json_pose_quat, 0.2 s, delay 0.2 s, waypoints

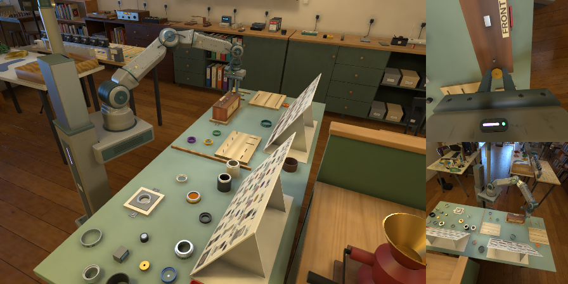R 656 -250 111, 0 0 -100, -23 97 0, 24. Base. Camera -489 -1122 680, 63 56 -54, 68 -74 2
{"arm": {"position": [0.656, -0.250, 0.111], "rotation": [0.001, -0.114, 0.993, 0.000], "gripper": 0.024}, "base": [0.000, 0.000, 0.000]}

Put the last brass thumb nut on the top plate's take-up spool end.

{"arm": {"gripper": 0.031}}
